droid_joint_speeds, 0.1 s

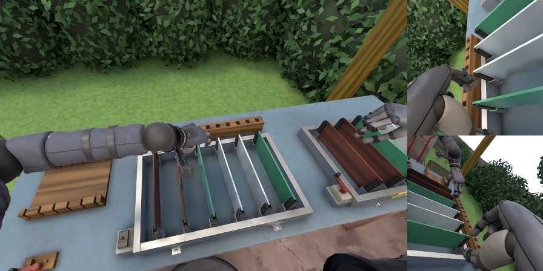R joints -4 62 34 77 124 -103 -76, 385 -499 277, 18 47 -87, 32 81 50, 10, tips 15 29 125, 15 65 125, 6 43 74, -10 41 66, -21 39 60. L joints 74 28 -93 113 40 -55 30, 491 -30 161, 28 6 -96, -46 89 -8, 74, tips 15 -2 124, 23 -91 126, 6 -91 125, -10 -41 64, -21 -39 58. Torso joints 752. Base. Camera 127 -11 660, 64 -9 -76, -13 -99 0

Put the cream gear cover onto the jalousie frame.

[0.00, 0.00, 0.01, 0.00, 0.00, 0.00, 0.00, 0.89, 0.000, 0.000, 0.000, 0.000, 0.000, 0.000, 0.000, 0.000, 0.000, 0.000, 0.000, 0.000, 0.000, 0.000, 0.000, -0.09, 0.35, 0.11, -0.08, -0.07, -0.08, 0.20, 0.24, 0.000, 0.000, 0.000, 0.000, 0.000, 0.000, 0.000, 0.000, 0.000, 0.000, 0.000, 0.000, 0.000, 0.000, 0.000, 0.000, 0.000, 0.000, 0.00]
